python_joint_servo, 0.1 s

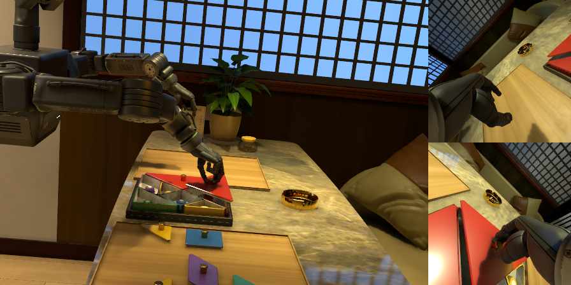R joints 93 8 -110 90 47 -69 97, 567 59 83, 10 1 -99, 99 1 10, 8, tips 12 28 104, 20 47 105, 6 49 106, -8 36 47, -19 35 43. L joints 114 91 -108 123 69 -60 37, 471 381 201, 10 0 -99, -99 0 -10, 25, tips 12 -13 104, 13 -66 105, 5 -37 62, -8 -34 55, -18 -33 50. Torso joints 626. Base. Camera 504 -1380 539, 4 97 -23, 99 -2 10
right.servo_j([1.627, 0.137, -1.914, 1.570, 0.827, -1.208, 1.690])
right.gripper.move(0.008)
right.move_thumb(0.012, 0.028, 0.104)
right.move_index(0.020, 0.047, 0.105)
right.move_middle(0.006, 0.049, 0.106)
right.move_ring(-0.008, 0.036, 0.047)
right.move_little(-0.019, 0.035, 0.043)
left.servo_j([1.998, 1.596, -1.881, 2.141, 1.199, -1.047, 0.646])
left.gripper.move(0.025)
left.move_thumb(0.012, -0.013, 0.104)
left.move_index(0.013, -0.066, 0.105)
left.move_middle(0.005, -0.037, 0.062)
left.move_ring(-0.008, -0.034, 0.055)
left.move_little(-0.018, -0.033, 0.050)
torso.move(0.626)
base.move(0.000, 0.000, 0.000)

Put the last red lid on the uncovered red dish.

right.servo_j([1.604, 0.116, -1.940, 1.546, 0.799, -1.180, 1.712])
right.gripper.move(0.000)
right.move_thumb(0.013, 0.040, 0.100)
right.move_index(0.019, 0.041, 0.103)
right.move_middle(0.005, 0.043, 0.102)
right.move_ring(-0.008, 0.035, 0.047)
right.move_little(-0.018, 0.035, 0.043)
left.servo_j([1.997, 1.597, -1.882, 2.141, 1.197, -1.046, 0.647])
left.move_thumb(0.013, -0.014, 0.104)
